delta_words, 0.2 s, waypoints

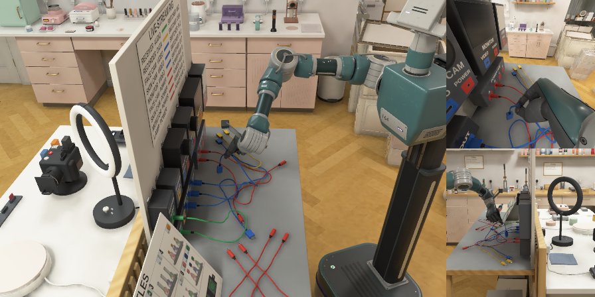R -13 843 1142, -54 83 17, 29 -1 96, 0, tips 13 42 124, 17 51 125, 6 45 63, -10 43 56, -22 42 51. Base. Camera 972, -2 58 81, 100 3 0

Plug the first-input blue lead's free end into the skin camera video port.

R right 15 up 31 near 13 tipaway 0 open 1t503511495i502488495m500500500r499500499l500500501 B500500500
